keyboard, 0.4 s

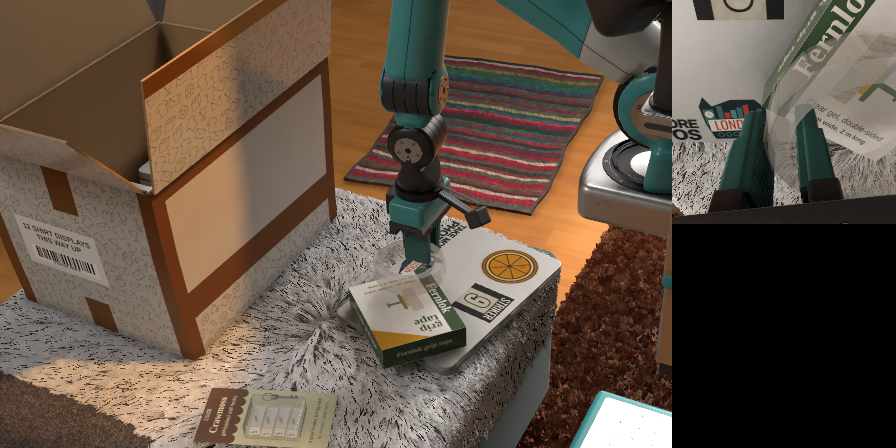R 54 889 1207, 0 100 0, -51 0 -86, 17. Camera 991, -5 57 82, 100 8 0

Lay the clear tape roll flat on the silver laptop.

> d66 f4 w56 x17
